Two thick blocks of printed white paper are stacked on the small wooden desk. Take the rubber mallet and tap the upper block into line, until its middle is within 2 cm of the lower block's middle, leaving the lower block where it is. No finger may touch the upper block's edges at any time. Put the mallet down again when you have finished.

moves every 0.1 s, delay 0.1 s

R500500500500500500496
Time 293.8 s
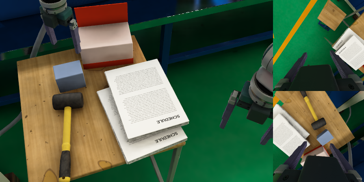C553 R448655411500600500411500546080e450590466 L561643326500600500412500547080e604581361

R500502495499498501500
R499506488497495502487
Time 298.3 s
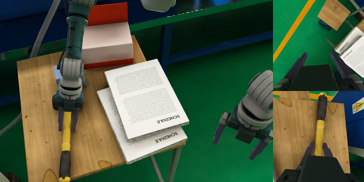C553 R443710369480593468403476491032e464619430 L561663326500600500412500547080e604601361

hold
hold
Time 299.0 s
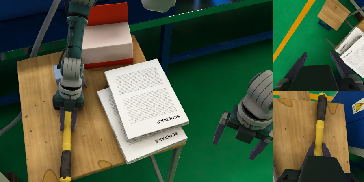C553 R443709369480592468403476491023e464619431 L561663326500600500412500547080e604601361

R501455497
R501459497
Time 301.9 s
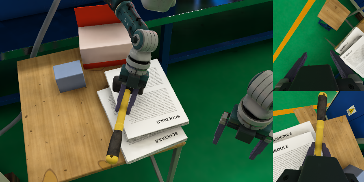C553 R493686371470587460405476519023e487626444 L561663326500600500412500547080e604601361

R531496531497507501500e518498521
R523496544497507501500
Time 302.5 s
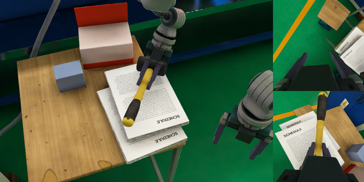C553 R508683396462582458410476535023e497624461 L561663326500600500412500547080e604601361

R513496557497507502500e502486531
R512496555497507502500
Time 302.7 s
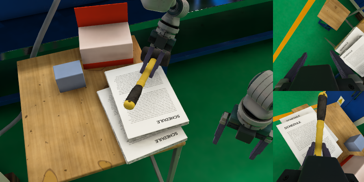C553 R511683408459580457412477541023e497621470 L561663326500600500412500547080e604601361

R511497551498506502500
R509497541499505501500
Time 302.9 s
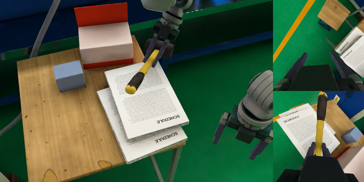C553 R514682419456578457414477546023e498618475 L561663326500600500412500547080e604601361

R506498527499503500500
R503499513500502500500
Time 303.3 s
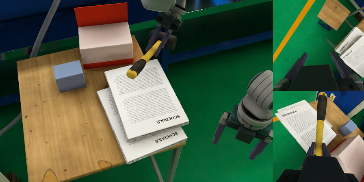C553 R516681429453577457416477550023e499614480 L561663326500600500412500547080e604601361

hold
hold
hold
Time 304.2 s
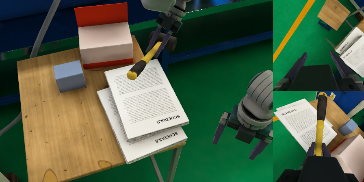C553 R516685429453577457416476550023e500615480 L561663326500600500412500547080e604601361

R500527497
R491517481
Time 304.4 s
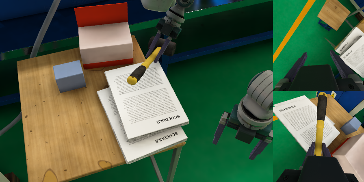C553 R516691429453577457417476550023e501616477 L561663326500600500412500547080e604601361

R483506469
R493500486
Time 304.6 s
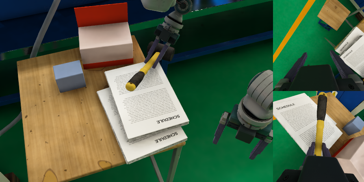C553 R514694424453577458416476549023e502618474 L561663326500600500412500547080e604601361

R504498508
R501499502
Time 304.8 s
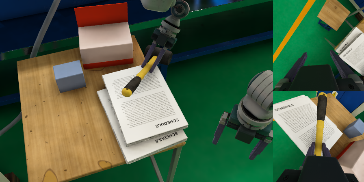C553 R512694422453577457416477550023e500619472 L561663326500600500412500547080e604601361

R489499478
R492499484
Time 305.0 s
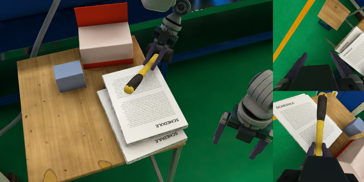C553 R512694422453577457416476549023e501618473 L561663326500600500412500547080e604601361

R505498508
R501499502
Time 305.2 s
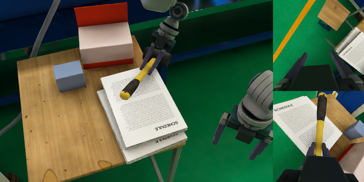C553 R511694419453577457416477550023e500619471 L561663326500600500412500547080e604601361

R489499478e492507491
R491499484
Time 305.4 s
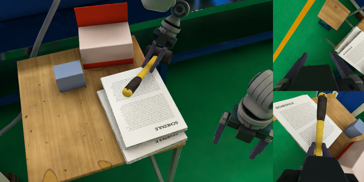C553 R511694419453577457416476549023e500619472 L561663326500600500412500547080e604601361

R504498508
R501499502
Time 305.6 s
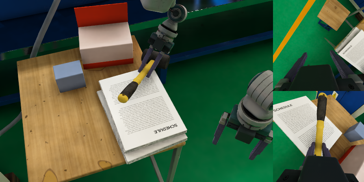C553 R509694416453577457416477550023e498621470 L561663326500600500412500547080e604601361

R489499478
R492499484
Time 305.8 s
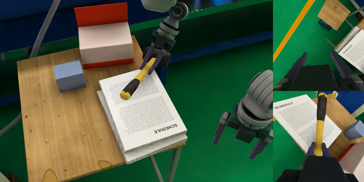C553 R509694416453577457416476549023e499620471 L561663327500600500412500547080e604601361

R505498507
R501500501
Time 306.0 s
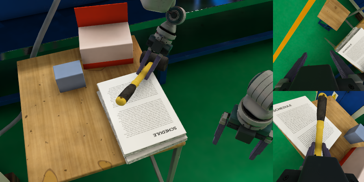C553 R508694414453577457416477550023e498621469 L561663326500600500412500547080e604601361

R488499478
R492499485
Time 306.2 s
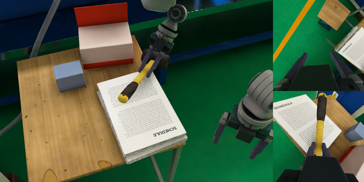C553 R508694413453577457416476549023e498621470 L561663326500600500412500547080e604601361

R507498511
R511499521
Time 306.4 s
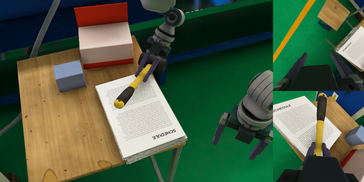C553 R506694411453577457416477550023e498621468 L561663326500600500412500547080e604601361

R506499511
hold
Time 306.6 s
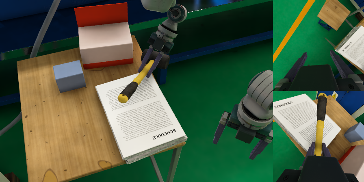C553 R509694415453577457416477550023e499620470 L561663326500600500412500547080e604601361

hold
hold
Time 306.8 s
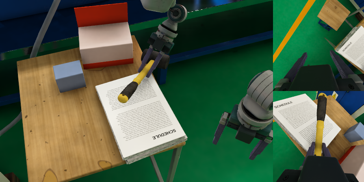C553 R509694415453577457416476550023e499620470 L561663326500600500412500547080e604601361

R497493499
R494485497
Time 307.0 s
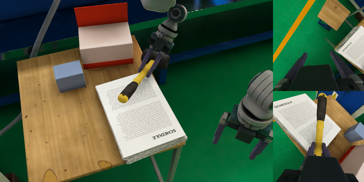C553 R509694415453577457416476550023e499620470 L561663326500600500412500547080e604601361

R492475495
R495469495501499500500e490497509
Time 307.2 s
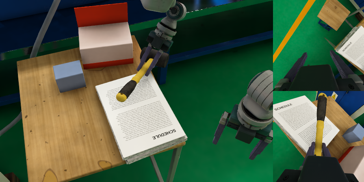C553 R507690414453578458416477549023e498620472 L561663326500600500412500547080e604601361

R509474499501498499500e499497506
R522484504502496499500
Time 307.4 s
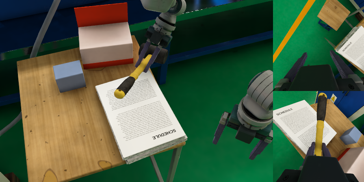C553 R506684413454578458416477548023e496619474 L561663326500600500412500547080e604601361

R522494502503495499500
R510500495504494499500
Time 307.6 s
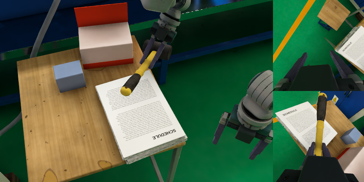C553 R512681414456579457414477545023e497619475 L561663326500600500412500547080e604601361

R488503484505493498500
R470504476505492498500
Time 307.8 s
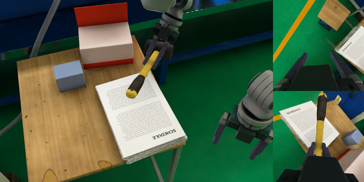C553 R513682413458580457412476541023e498619474 L561663326500600500412500547080e604601361

R459504471505492498500
R458504470505492499500
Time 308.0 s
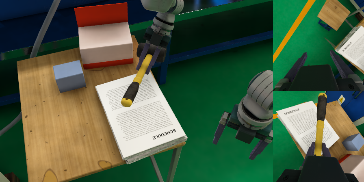C553 R505683407462582458409476535023e493620473 L561663326500600500412500547080e604601361

R459503470505492499500e466505483
R458503470505492499500
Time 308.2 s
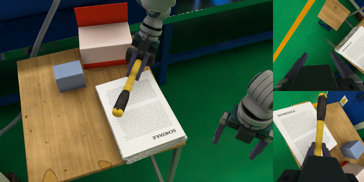C553 R496684401465584459407476529023e487621471 L561663326500600500412500547080e604601361

R458503471505492499500
R459504472506492499500
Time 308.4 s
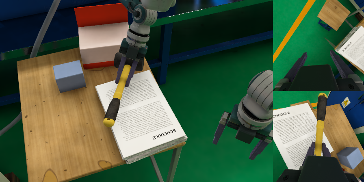C553 R488685395469586460406476522023e479622467 L561663326500600500412500547080e604601361

R459504473506492499500
R458503472506492500500
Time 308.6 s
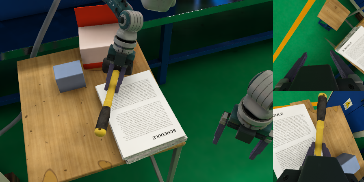C553 R479686389472588461404476516023e473622463 L561663326500600500412500547080e604601361

R458503472506492500500
R459504473506492500500
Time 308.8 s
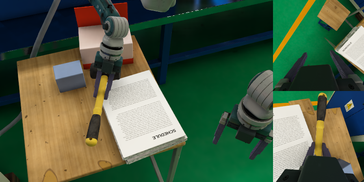C553 R470687384474589463403476509023e467622458 L561663326500600500412500547080e604601361

R459504474506492500500
R459504475505492500500
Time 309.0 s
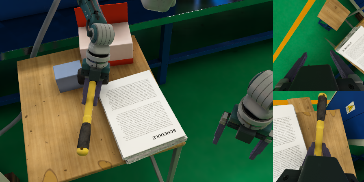C553 R462688378477591464403476502023e462620453 L561663326500600500412500547080e604601361

R463510477505493500500
R468520480504495501500
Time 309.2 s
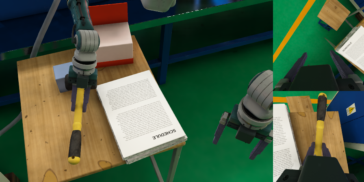C553 R453689373479592466403476496023e458619447 L561663326500600500412500547080e604601361

R477532486503497501500
R485539491
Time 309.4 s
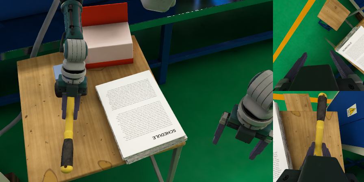C553 R447695369480592467403476492023e457618441 L561663326500600500412500547080e604601361

R491537496
R496529498502500500500
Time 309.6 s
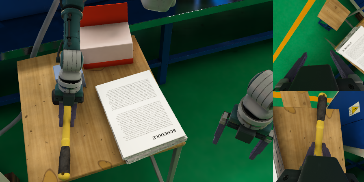C553 R444703367480592467403476492023e459618436 L561663326500600500412500547080e604601361

R499518500
R501509501
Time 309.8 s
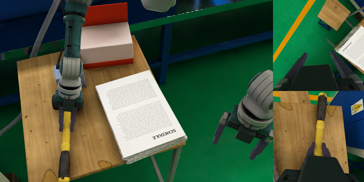C553 R443709367480592467403476492023e462618430 L561663326500600500412500547080e604601361

hold
hold
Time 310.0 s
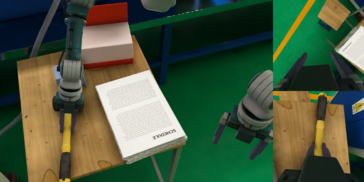C553 R443710367480593468403476491023e464618428 L561663326500600500412500547080e604601361

R500500501
hold
hold
R500501501500500500513
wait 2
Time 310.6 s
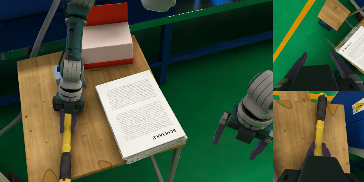C553 R443710367480593468403476491023e464618427 L561663326500600500412500547080e604601361

hold
hold
